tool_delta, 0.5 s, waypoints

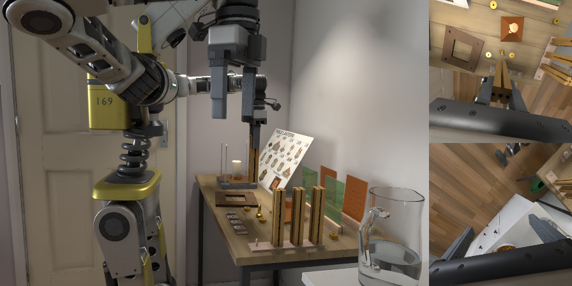R 34 17 497, 0 100 0, 44 0 90, 110. L 141 153 1044, 0 100 -1, 17 0 -99, 28. Base. Camera 1199, 0 14 99, 100 -2 0

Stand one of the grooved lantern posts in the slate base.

R500500500 L543318441500501502488 B500500500
